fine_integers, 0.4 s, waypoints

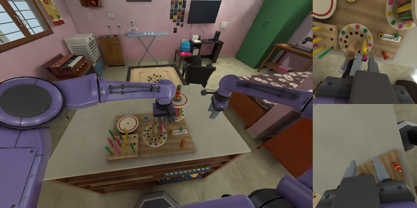R 487 -399 182, 0 0 -100, -94 34 0, 48. L 449 -89 208, 0 0 -100, -3 -100 0, 21. Base. Camera 131 -12 660, 71 -10 -70, -14 -99 0
48684,-39870,18242,-18031,25684,37,4772,44920,-8893,20843,31396,-424,-49,2052,0,0,0

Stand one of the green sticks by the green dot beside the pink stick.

48660,-39856,18263,-18031,25682,33,4772,41086,-6855,26393,31338,-1673,-13,2052,0,0,-6
